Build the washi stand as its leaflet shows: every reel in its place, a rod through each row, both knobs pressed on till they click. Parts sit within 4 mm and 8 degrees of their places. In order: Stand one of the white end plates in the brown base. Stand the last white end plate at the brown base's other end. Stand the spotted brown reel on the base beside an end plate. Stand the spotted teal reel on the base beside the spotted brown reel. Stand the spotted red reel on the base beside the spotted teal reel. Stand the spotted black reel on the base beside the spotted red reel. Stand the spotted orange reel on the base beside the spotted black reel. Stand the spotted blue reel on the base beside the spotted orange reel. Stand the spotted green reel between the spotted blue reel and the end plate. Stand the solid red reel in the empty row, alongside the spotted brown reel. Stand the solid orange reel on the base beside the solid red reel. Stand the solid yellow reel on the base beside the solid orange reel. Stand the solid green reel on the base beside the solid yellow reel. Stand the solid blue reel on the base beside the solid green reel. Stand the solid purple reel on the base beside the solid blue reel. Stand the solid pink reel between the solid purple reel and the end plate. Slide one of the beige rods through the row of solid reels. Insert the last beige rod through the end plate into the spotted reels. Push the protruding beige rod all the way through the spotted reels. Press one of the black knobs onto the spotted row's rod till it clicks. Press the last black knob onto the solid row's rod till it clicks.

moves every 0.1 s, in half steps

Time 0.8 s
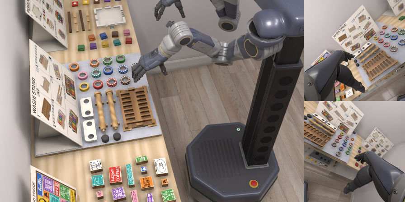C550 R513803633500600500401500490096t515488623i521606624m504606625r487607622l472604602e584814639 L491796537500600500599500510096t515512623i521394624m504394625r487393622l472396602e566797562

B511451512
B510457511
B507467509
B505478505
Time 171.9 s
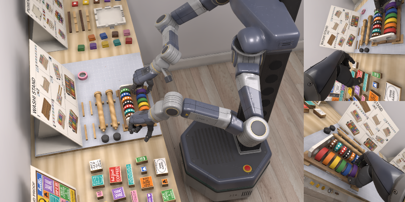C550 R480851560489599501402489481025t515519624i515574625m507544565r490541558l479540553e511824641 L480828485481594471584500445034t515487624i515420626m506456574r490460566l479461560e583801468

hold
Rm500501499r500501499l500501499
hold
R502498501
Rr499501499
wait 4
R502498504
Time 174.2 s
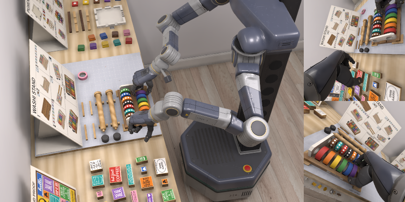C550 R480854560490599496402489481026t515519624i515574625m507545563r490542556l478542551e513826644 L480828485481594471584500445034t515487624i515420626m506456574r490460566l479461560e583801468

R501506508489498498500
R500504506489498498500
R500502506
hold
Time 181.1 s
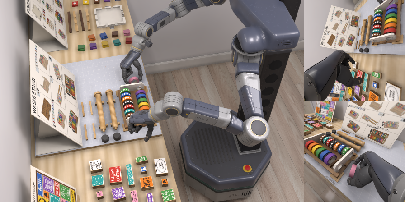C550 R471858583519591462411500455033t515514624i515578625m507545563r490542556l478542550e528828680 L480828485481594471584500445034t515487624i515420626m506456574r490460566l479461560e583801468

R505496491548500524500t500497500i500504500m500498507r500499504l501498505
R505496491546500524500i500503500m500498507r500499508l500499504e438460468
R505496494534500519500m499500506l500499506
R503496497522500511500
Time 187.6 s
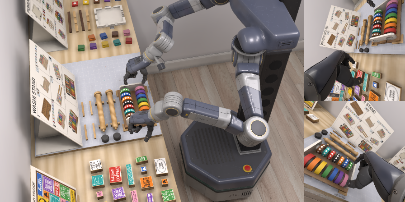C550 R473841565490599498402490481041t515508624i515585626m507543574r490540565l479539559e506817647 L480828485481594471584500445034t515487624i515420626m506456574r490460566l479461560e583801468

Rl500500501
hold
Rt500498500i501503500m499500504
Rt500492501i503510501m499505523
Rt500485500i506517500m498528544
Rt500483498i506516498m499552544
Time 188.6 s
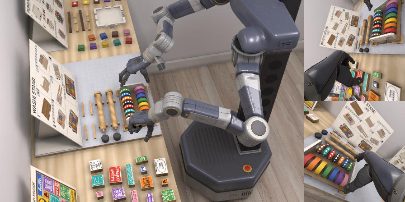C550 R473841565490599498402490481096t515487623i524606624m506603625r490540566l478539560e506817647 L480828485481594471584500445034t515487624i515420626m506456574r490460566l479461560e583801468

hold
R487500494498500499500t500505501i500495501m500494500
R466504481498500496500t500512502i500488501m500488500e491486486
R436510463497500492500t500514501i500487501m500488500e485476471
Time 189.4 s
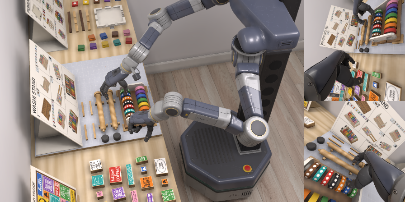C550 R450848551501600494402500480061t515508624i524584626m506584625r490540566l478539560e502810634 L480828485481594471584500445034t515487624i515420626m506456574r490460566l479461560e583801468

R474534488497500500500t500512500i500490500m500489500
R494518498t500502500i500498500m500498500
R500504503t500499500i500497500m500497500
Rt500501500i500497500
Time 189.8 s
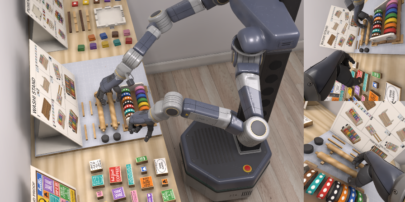C550 R447853549501600493402500480046t515516625i524577626m506577625r490540566l478539560e503810631 L480828485481594471584500445034t515487624i515420626m506456574r490460566l479461560e583801468

R502500501500500500500t501508499i499494499m500494499r500500499l501501498
R502500501t500502500i500498500m500499500r500500501l501500500
Rt500501500
Rr500500501l500500501
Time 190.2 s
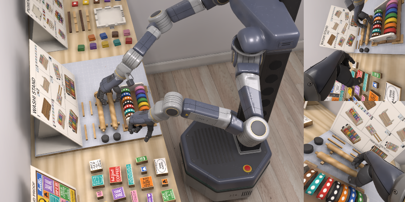C550 R447853549501600493402500480039t515520624i524573626m506574625r490540566l479539559e503810631 L480828485481594471584500445034t515487624i515420626m506456574r490460566l479461560e583801468

hold
R502500504t500504500i500495500m500496500
R502510501t500505500i500494500m500495500
R502520501t500505500i500494500m500495500
R502524501t500504500i500494500m500495500
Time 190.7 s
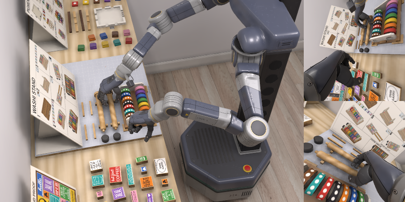C550 R447856549501600493402500480029t515524624i524568626m506569625r490540566l479539560e504811631 L480828485481594471584500445034t515487624i515420626m506456574r490460566l479461560e583801468

R500520503t500504500i500494500m500495500
R500512503t500504500i500494500m500495500
Rt500504500i500494500m500495500
Rt500499500i500499499m500495500
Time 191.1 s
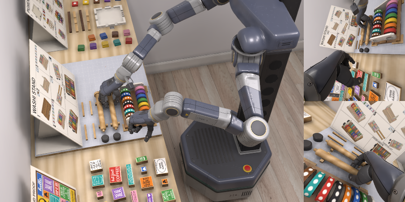C550 R446859549501600493402500480021t515527625i524563626m506564626r490540566l479539560e504812631 L480828485481594471584500445034t515487624i515420626m506456574r490460566l479461560e583801468

Rt500504499i499496499m500498499
Rt501511497i499494498m500497498r500500498l500500498
Rt501519495i498491498m500495497r500500497
Rt502519494i498490497m499493497r500500497l501500497
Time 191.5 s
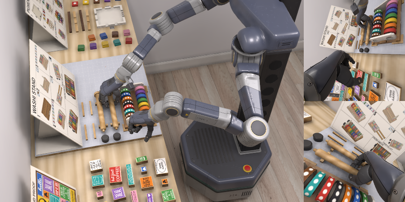C550 R447859549501600493402500480019t515528624i524562626m507563625r490540565l478539558e504812631 L480828485481594471584500445034t515487624i515420626m506456574r490460566l479461560e583801468

R502498501r500500497
Rt502518495i499489496m499492497r500500497l501501497
Rr500500497
R500494503r500500497l500500498
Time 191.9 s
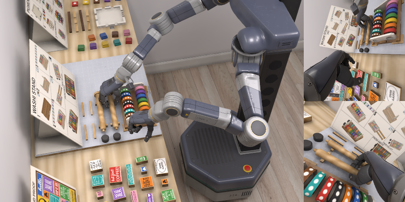C550 R447859549501600493402500480019t515528624i524562626m506562625r490540561l479540555e504812631 L480828485481594471584500445034t515487624i515420626m506456574r490460566l479461560e583801468

R502480507i498490497r500501497l500500498
R500464518
R491450550497500500500m500493497r500501498l500501498
R485444585e490494573
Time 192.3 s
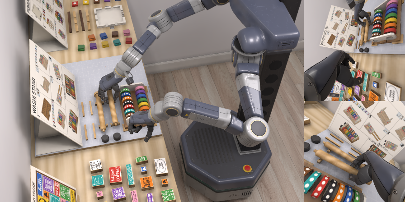C550 R446852554501600492402500480019t515528624i524562626m506562625r490541558l479540553e503812636 L480828484481594472584500445034t515487624i515420626m506456574r490460566l479461560e583801468

R478462614498500499500r500501498e499504592
R475486629498498499500e514516597
R476500635r500501499l500501499e525522596
R478504635498500499500e533520590
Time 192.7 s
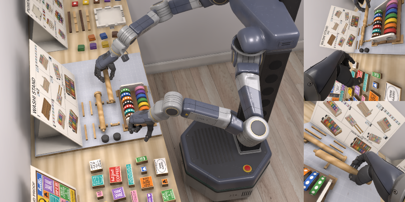C550 R440847581501600491402499480019t515529624i524562626m506562625r490542557l478541552e506815657 L480828485481594471584500445034t515487624i515420626m506456574r490460566l479461560e583801468

R495506634e543524588
R519508628498500499500r499501499e557530584
R562514599e573544574
R603518568e586554559
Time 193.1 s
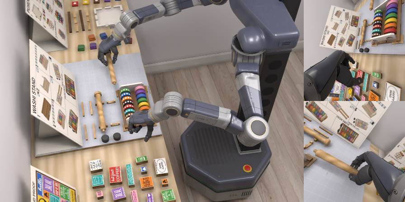C550 R445850607502599490402500480019t515529624i524562626m506562625r490543556l478542551e519822676 L480828485481594471584500445034t515487624i515420626m506456574r490460566l479461560e583801468

R619520540e591556542
R614520522e585548524
R580520503e559534506
R543518490e527520497
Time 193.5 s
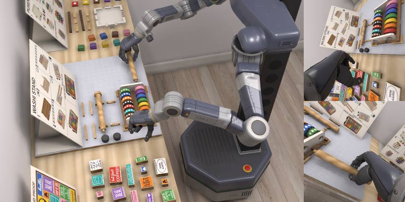C550 R467854613501599490402499480019t515529624i524562626m506562625r489543556l478542551e537833682 L481828485481594471584500445034t515487624i515420626m506456574r490460566l479461560e583801468

R519512490500500497500
hold
hold
R502498501
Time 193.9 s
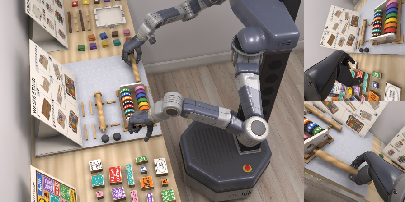C550 R469856612502599490402500480019t515529624i524562626m506562625r489543556l478542551e538834681 L480828485482594471584500445034t515487624i515420626m506456574r490460566l479461560e583801468

hold
hold
hold
R501500490499502502500
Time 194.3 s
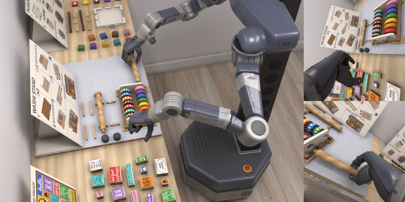C550 R469856611502599490402500480019t515529624i524562626m506562625r489543556l478542551e538834681 L480828485481594471584500445034t515487624i515420626m506456574r490460566l479461560e583801468

R501500480499504502500
R505498476
R507498477
R506500478
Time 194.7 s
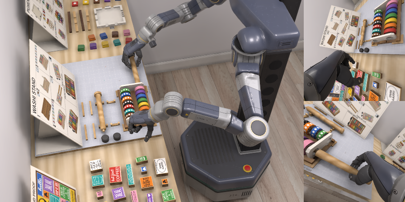C550 R470856606502599489402500481019t515529624i524562626m506562625r489543556l478542551e536834678 L480828485481594471584500445034t515487624i515420626m506456574r490460566l479461560e583801468

R506500481
R504498490
hold
hold
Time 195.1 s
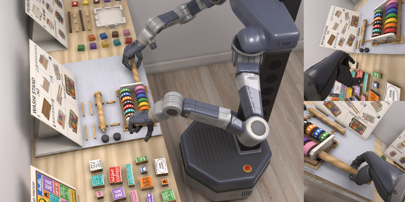C550 R470856604502599489402500482019t515529624i524562626m506562625r489543556l478542551e534834677 L480828485481594471584500445034t515487624i515420626m506456574r490460566l479461560e583801468

hold
hold
R506498487
R509498468
R513500445e465492473
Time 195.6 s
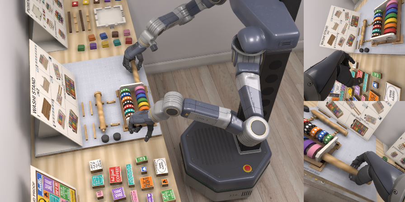C550 R471856599502599489402500482019t515529624i524562626m506562625r489543556l478542551e532835675 L480828485481594471584500445034t515487624i515420626m506456574r490460566l479461560e583801468

R515498431
R517498425
R516498427
R516498442
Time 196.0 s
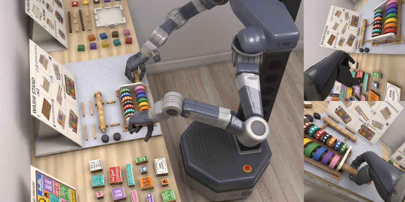C550 R474856582502599489402500481019t515529624i524562626m506562625r489543556l478542551e524833665 L480828485482594471584500445034t515487624i515420626m506456574r490460566l479461560e583801468

R510498461
R506500481
R503498497
hold
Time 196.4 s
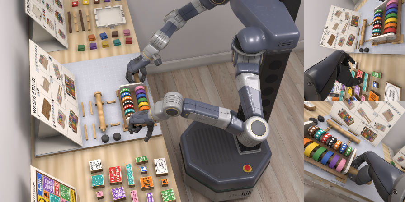C550 R475856578502599489402500482019t515529624i524562626m506562625r489543556l478542551e521832660 L480828485481594471584500445034t515487624i515420626m506456574r490460566l479461560e583801468

hold
Rt501514496i499492497m500495498
R502498504t500505499i500497499m500498499
R500498506t500499500i500501500m500501500
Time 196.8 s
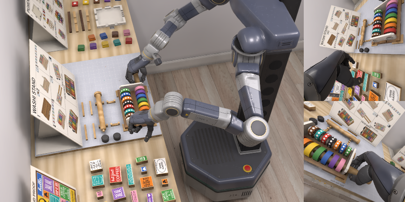C550 R475855579502599489402500482020t515528624i524562626m506563625r489543556l478542551e522832661 L480828485481594471584500445034t515487624i515420626m506456574r490460566l479461560e583801468

R500494506t500498500i500502500m500502500e493492505
R501482508t500497500i500504500m500503500
R501470514498500499500t500496500i500504500m500504500
R501466533484498497500t500497500i500506500m500504500r500498504l501498502
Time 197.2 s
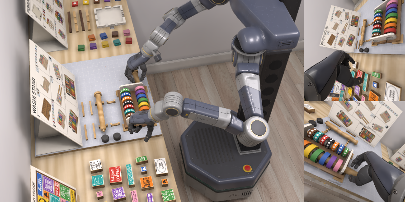C550 R475851581502599487402500481028t515524624i524567626m506567625r489543556l478542551e520831662 L480828485481594471584500445034t515487624i515420626m506456574r490460566l479461560e583801468

R498470554468498494500t500499500r500499504l501497503
R499484571454498489500i499502500r500498507l500499504
R501498578444498488500m500501500l500499503e632554546
R503506579440500487500r500500504e637552519
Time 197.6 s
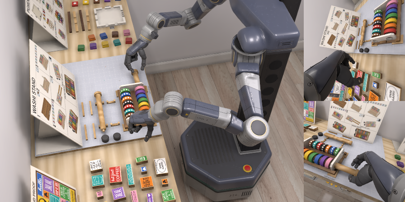C550 R475848595510587452402500480031t515524624i523570626m506569625r490540563l478539556e541840673 L480828485481594471584500445034t515487624i515420626m506456574r490460566l479461560e583801468

R501510575440500487500t500501500r500500502l501500502e623544490
R500524564445500490500r500500502l501500502e598534466
R501538548453500491500r500500502e572526454
R505540525467500495500l500500502e544518459
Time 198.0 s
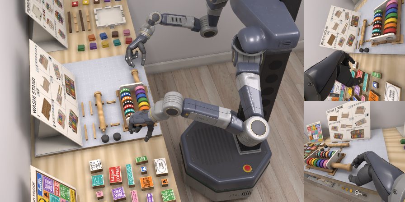C550 R475853606516561422402500480030t515524624i523570626m506569625r490540565l479539558e564848667 L480828485481594471584500445034t515487624i515420626m506456574r490460566l479461560e583801468

R505534507483500498500e524510473
R504520501l500500502e508504488
Re498500499
hold
hold
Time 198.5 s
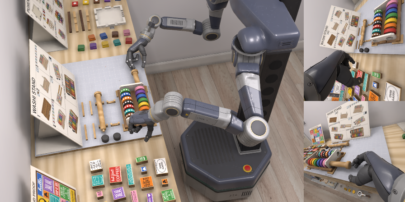C550 R476857606516558420402500480030t515524624i523570626m506569625r490540566l478539560e567850663 L480828485481594471584500445034t515487624i515420626m506456574r490460566l479461560e583801468

hold
R502498491498500499500
R503498479
R508500467
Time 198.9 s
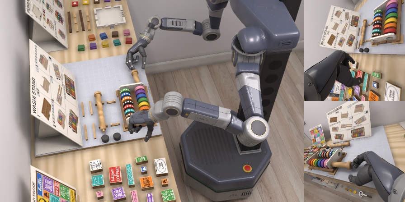C550 R476857603516557420402500480030t515524624i523569626m506569625r490540566l478539560e567850662 L480828485481594471584500445034t515487624i515420626m506456574r490460566l479461560e583801468

R515500458
R517498443
R517498435
R516498439
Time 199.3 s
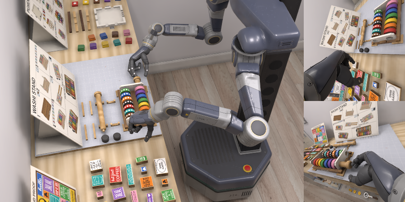C550 R479857590517557420402500480030t515524624i523569626m506569625r490540566l478539560e569851657 L480828485481594471584500445034t515487624i515420626m506456574r490460566l479461560e583801468

R512498452
R509500465
R508500475
R505498488
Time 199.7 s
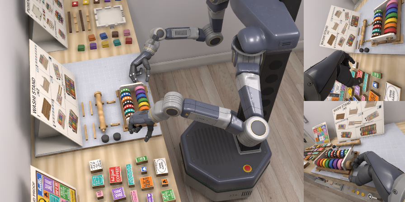C550 R481857582517557420402500480030t515524624i523569626m506569625r490540566l478539560e569851655 L480828485481594471584500445034t515487624i515420626m506456574r490460566l479461560e583801468

R503498497
hold
hold
hold
R500498506t500495500i500504500m500504500
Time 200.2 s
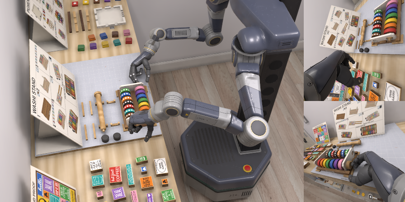C550 R481857582517557420402500480030t515524624i523570626m506570625r490540566l478539560e568851655 L480828485481594471584500445034t515487624i515420626m506456574r490460566l479461560e583801468

R501494508
R499482507
R497468500504500501500
R482456487514500502500m500501500
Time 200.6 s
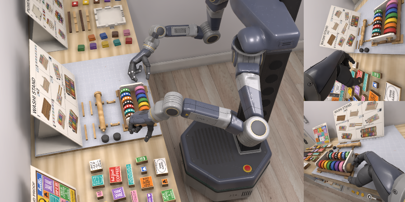C550 R480852582516560421402501480039t515520624i523573626m506573625r490540566l478539560e565851658 L481828485481594471584500445034t515487624i515420626m506456574r490460566l479461560e583801468

R464444471526500504500
R444444454533500508500
R431458440537500509500e327418507
R421468429540500508500e335404468
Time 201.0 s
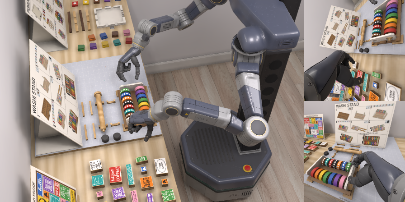C550 R466843572513579440402501479039t515519624i523573626m506574625r490540566l478539560e532837668 L480828485482594471584500445034t515487624i515420626m506456574r490460566l479461560e583801468

R412480424543500511500e352398432
R408494420545500512500e378396405
R411506423546502511500
R418518429545502510500
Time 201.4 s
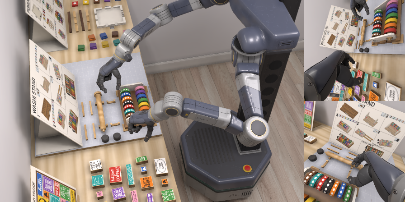C550 R445842555507595470402501480039t515519624i523573626m506574625r490541566l478539560e504814648 L480828485481594471584500445034t515487624i515420626m506456574r490460566l479461560e583801468

R432534441539500510500
R443546456535500509500
R463548476525502508500
R482540493513502503500
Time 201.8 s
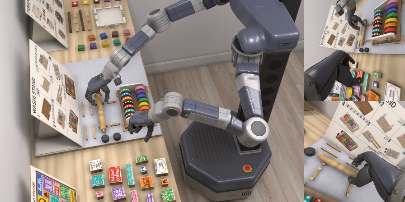C550 R435851546502600492402500480039t515519624i523573626m506574625r490541566l478539560e501803625 L480828484481594471584500445034t515487624i515420626m506456574r490460566l479461560e583801468

R493526505506500502500
R500512506
hold
hold
